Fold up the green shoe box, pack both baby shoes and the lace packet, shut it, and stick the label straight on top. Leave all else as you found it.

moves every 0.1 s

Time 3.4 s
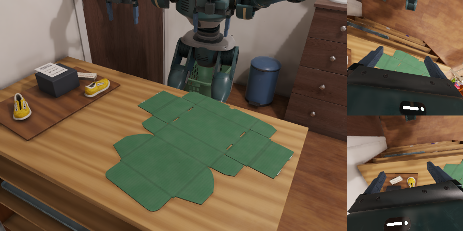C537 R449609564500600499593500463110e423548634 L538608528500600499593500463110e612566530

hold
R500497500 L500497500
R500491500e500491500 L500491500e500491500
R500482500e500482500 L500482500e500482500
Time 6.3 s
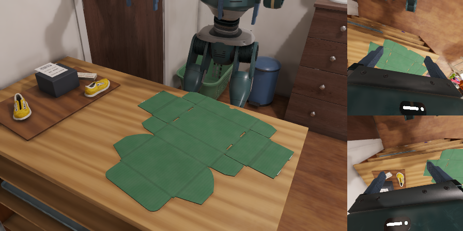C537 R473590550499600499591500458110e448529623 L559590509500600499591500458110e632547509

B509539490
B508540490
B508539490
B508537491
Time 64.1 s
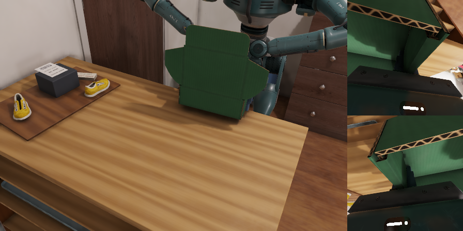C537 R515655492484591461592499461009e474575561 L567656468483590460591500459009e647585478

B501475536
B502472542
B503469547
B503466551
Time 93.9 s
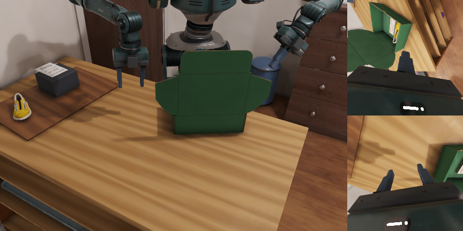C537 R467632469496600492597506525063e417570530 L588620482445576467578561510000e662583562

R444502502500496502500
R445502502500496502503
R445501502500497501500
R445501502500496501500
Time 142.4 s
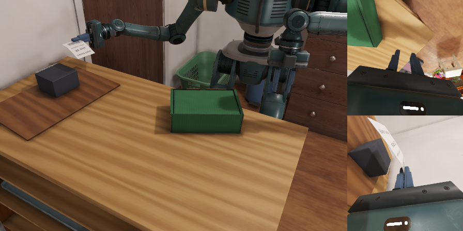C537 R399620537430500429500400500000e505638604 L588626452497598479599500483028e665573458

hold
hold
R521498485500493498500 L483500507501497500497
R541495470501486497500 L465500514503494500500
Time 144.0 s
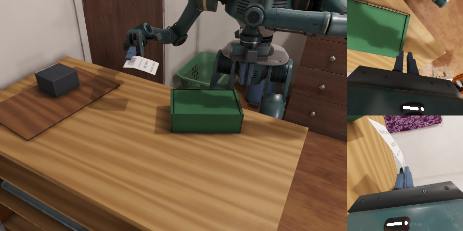C537 R462616489484509402495400492000e507640602 L561626463500599486600500499010e635574456

R555505473499493500500
R555506475499494501500 L500500500500500500497
R555507477498494501500
R556508478498495501500
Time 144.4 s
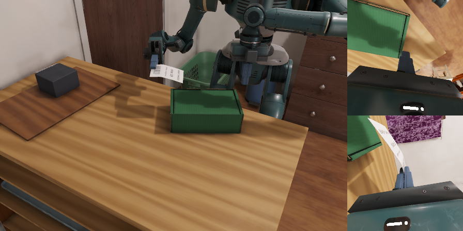C537 R487619476494507400496400493000e515646595 L561626463500599486600500499000e635574456

R557509480497496501500
R557509482496497502500
R557510484496498502500
R553510485496498502500
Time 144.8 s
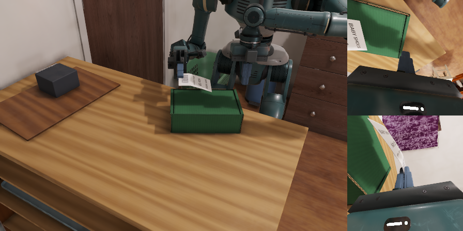C537 R510623468498502400499400498000e532650589 L561626463500599486600500499000e635574456

R534506491
R513503497
hold
hold
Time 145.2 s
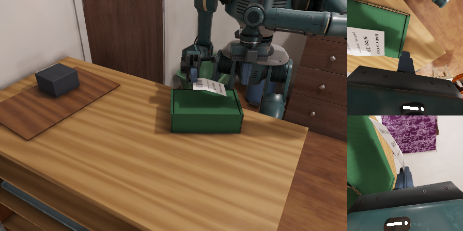C537 R519625465499500400500400500000e539651588 L561626463500599486600500499000e635574456

hold
hold
R497512502 L486505499
R494523503 L471510499
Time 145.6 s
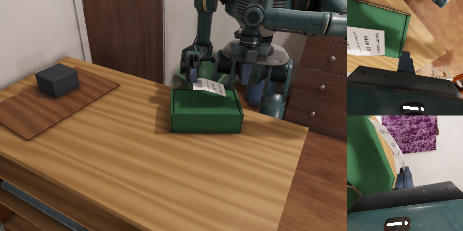C537 R519625465499500400500400500000e537650589 L561626463500599486600500499000e634574456

R494525503500501500500 L463515500
R497518502 L464517500
R501514501 L467519500
R501512500 L470520500
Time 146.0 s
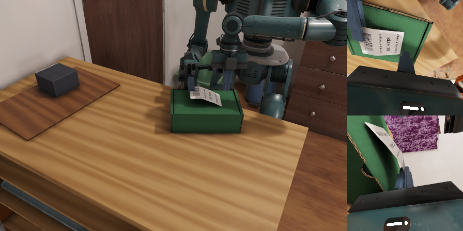C537 R517634466498500400500400500000e533649594 L547632463500599487600500499000e619577459

R500508500 L480524500
R499503500 L491525500
L498522500
R500500500 L500515500
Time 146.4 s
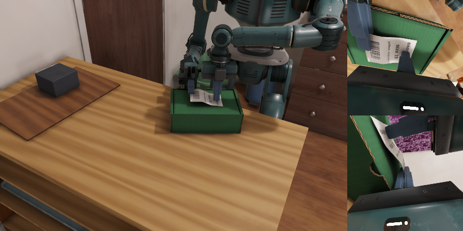C537 R517637466499500400500400500000e531649594 L539643463500599486600500499000e614582462

L500508500
L501507500
hold
hold
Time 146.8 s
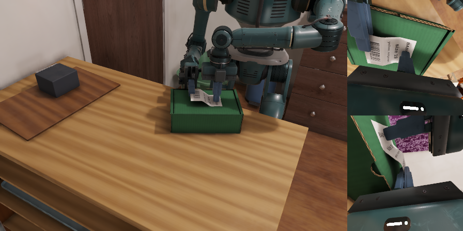C537 R517637466499500400500400500000e531649594 L539643463499599486600501499000e614582462

R499499499500500500507
R499497499500500500511
R500497499
R500497501
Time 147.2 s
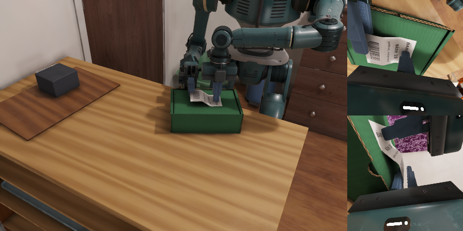C537 R517636466499500400500400500011e531649594 L539643463499599486600501499000e614582462

R500498512
R499498525
R499497534
R496496534500500499503 L501505499
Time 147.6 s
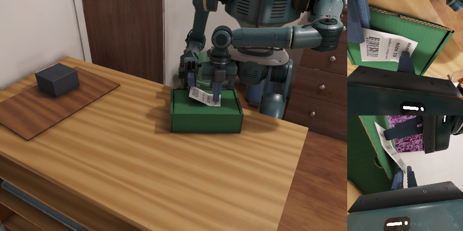C537 R517635473499500400500400500011e530645603 L539643463499599486600501499000e614582462

R482490530 L501496499
R469483524 L498487499
R476486514 L482487499
R491494505500500500500 L468495500
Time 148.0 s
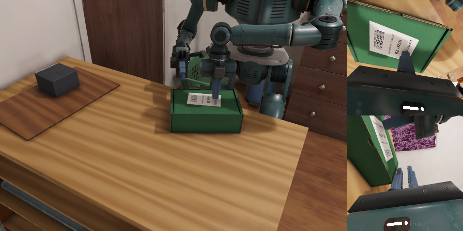C537 R509629485499500400500400500014e519637614 L537640463500599486600500499000e612581463

L474505500
R500500499 L489510500
L499512499
L500511500
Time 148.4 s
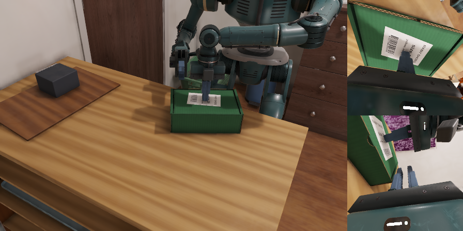C537 R509629485499500400500400500014e519637614 L530642463500599486600500499000e605582466

L501507500
L501505500
L501496500
L497488500
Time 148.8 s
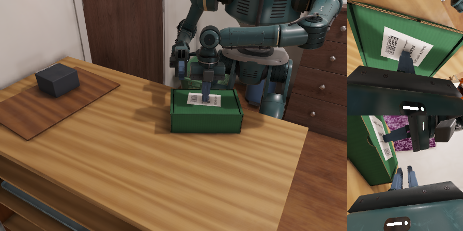C537 R509629485499500400500400500014e519637614 L530643463500599486600500499000e605582466

L482488499
L468496500
L473505501
L488509500
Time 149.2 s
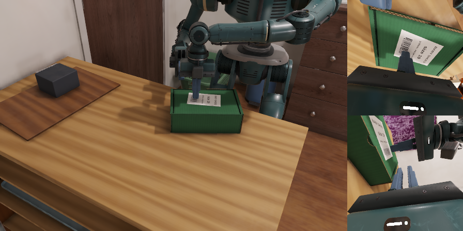C537 R509629485499500400500400500014e519637614 L521641463500599486600500499000e596581472

L499511499
L501511500
L500508501
hold
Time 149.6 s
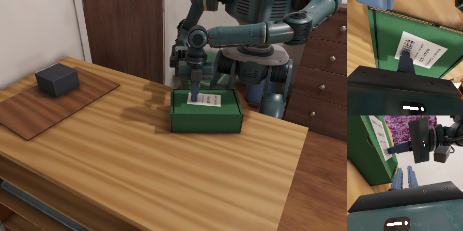C537 R509629485499500400500400500014e519637614 L521643463499599486600500499000e596582473

hold
hold
R496497499500500500505 L500494500
R494495499500500500510 L501481500501500500507
R493493500 L508468501500500500500
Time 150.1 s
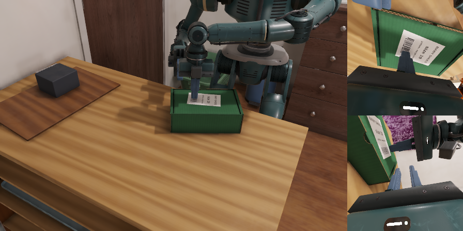C537 R507628485499500400500400500024e519637614 L521638463500599486600500499003e596581472

R494493501500500500505 L518463504499500500516
R493493500 L531472506
R493494499500500500505 L541483508498500500514
R493494499 L547489509
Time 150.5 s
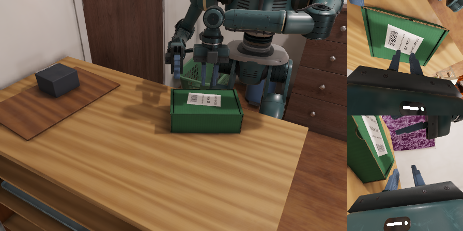C537 R505625485499500400500400500034e517637614 L534628466499599484600501499027e607574465

R493494500500500500505 L548490510498500499513
R493494500 L549490509
R493494500500500500506 L549490509499500499513
R493493500 L548490509499500500500
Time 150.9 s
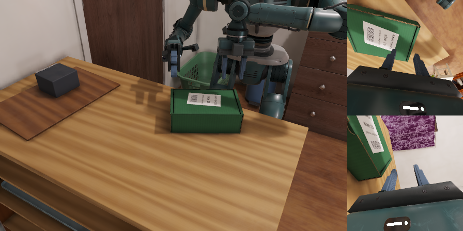C537 R502623485499500400500400500045e514636613 L554624469499598482600500499049e625571458

R493494500500500500505 L548490510498500500513
R493494500 L548491510498499499500
R493494500 L545492509498499499500
R496496500 L529495506
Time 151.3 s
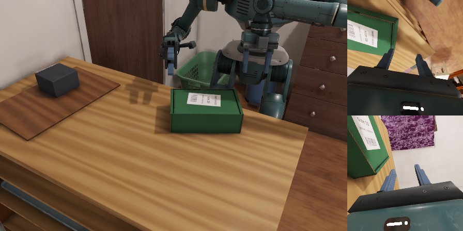C537 R499620485499500400500400500050e512635613 L573620473499598479600501499060e641569456

hold
hold
hold
hold
hold
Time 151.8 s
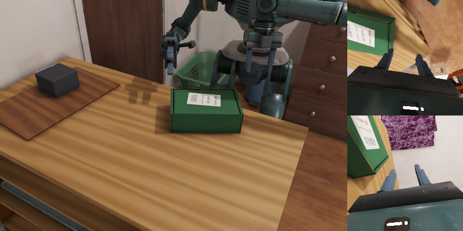C537 R499620485499500400500400500050e511635613 L574620473500598479600500499060e644569456

L481506495502502500503
L461512490504503500500
L451516488505503500500
L451517488505503500500
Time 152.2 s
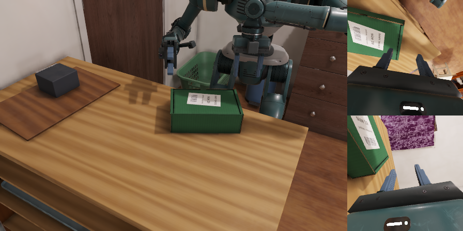C537 R499620485499500400500400500050e512635613 L564623470499598483600500497063e634571456

L452516488504503500500
L452517488504504500503
L454518489504504501500
L458520491503504501500
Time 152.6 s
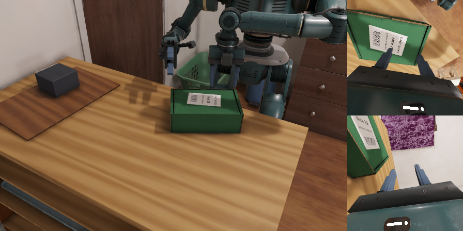C537 R499620485499500400500400500050e512636613 L542631465500599490600500491066e617576460

L466521493502503501500
L474522496501503500500
L483522497500503500500
L488520499
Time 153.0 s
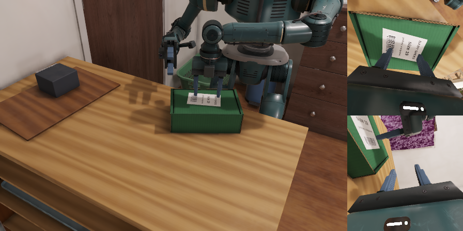C537 R499620485499500400500400500050e512636613 L531638464500600492599499487066e606581465

L494517499
L498513500
L500508499
hold
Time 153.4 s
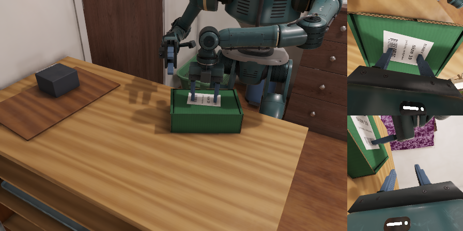C537 R499620485499500400500400500050e511635613 L529643463499600491599499486066e604583467

L500507500500500501500
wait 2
L500507500500498500500
L501508499500496499500
L501508499500495499500
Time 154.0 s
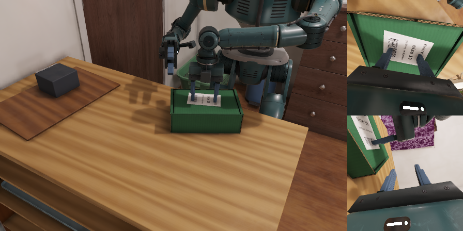C537 R499620485499500400500400500050e511635613 L529643464500600491599499488065e604583467

L501508499500494499500
L501508499500493499500
L501508499500493499500
L501508499500493499500
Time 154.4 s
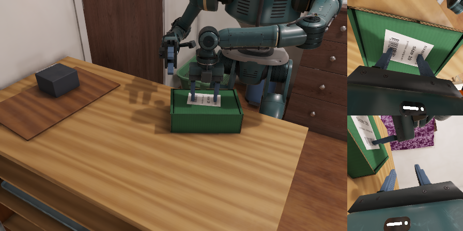C537 R499620485499500400500400500050e511635613 L529643464500600492600500495065e604583467

L501508498500494499500
L501508499500495499500
hold
hold
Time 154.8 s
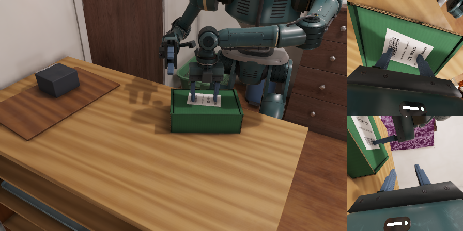C537 R499620485499500400500400500050e511635613 L529643464500600492600500500065e604583467

L501496498
L502484498
L503469499499499500500
L507462502499500501500
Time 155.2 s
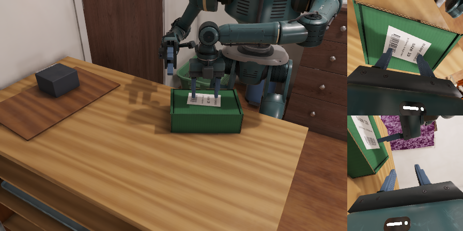C537 R499620485499500400500400500050e511636613 L530637463501600492600499501066e604579466

L520468505498500501500
L534477509496500500500e531490485
L543484512496501500500
L546487513496501500500
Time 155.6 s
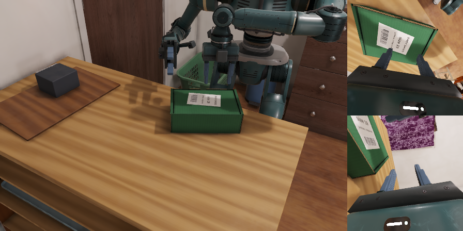C537 R499620485499500400500400500050e511635613 L539627466500599488600500501066e616574461

L547488512496501499500
L546488512496501499500
L546489512496501499500
L544490512496501499500
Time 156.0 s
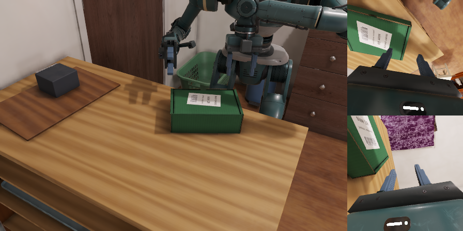C537 R499620485499500400500400500050e511635613 L558622471499598482600501499066e632571456

L528493508
hold
hold
L500501500
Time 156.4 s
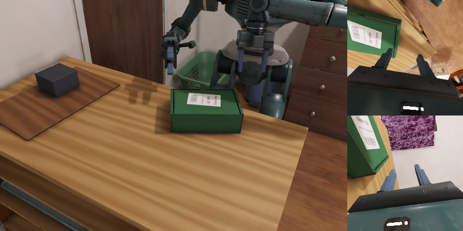C537 R499620485499500400500400500050e511635613 L568619473500598479600500499066e638570456

hold
hold
hold
hold
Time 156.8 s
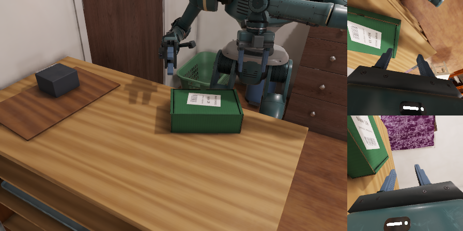C537 R499620485499500400500400500050e511635613 L568620473500598479600500499066e638570456

hold
hold
hold
hold
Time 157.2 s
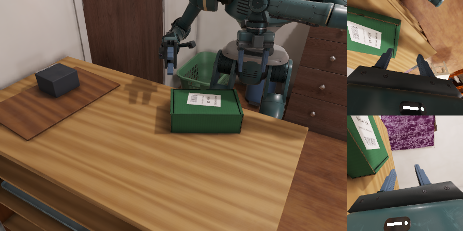C537 R499620485499500400500400500050e511635613 L568620473500598479600500499066e638570456

done
